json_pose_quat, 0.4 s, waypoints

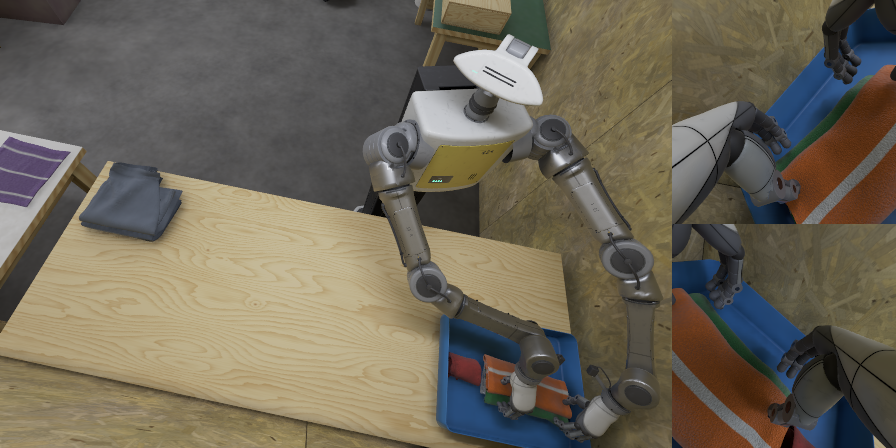R 761 97 90, -4 2 -100, 98 -19 -5, 45, tips 14 20 134, 25 81 135, 6 81 135, -12 82 131. L 835 257 89, -5 2 -100, -77 64 5, 45, tips 14 -20 134, 25 -81 135, 6 -81 135, -11 -82 131. Base. Camera 609 -498 1150, -41 13 -90, 14 99 8
{"right": {"position": [0.761, 0.097, 0.090], "rotation": [0.020, -0.771, -0.636, 0.012], "gripper": 0.045, "thumb": [0.014, 0.020, 0.134], "index": [0.025, 0.081, 0.135], "middle": [0.006, 0.081, 0.135], "ring": [-0.012, 0.082, 0.131]}, "left": {"position": [0.835, 0.257, 0.089], "rotation": [0.017, 0.425, -0.905, -0.019], "gripper": 0.045, "thumb": [0.014, -0.020, 0.134], "index": [0.025, -0.081, 0.135], "middle": [0.006, -0.081, 0.135], "ring": [-0.011, -0.082, 0.131]}, "base": [0.000, 0.000, 0.000]}

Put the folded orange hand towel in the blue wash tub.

{"right": {"position": [0.763, 0.097, 0.092], "rotation": [0.018, -0.771, -0.636, 0.010], "gripper": 0.046, "thumb": [0.014, 0.019, 0.134], "index": [0.025, 0.082, 0.135], "middle": [0.006, 0.082, 0.135], "ring": [-0.012, 0.083, 0.131]}, "left": {"position": [0.837, 0.256, 0.091], "rotation": [0.015, 0.426, -0.905, -0.016], "thumb": [0.013, -0.019, 0.134], "middle": [0.007, -0.082, 0.135]}, "base": [-0.001, 0.000, 0.000]}
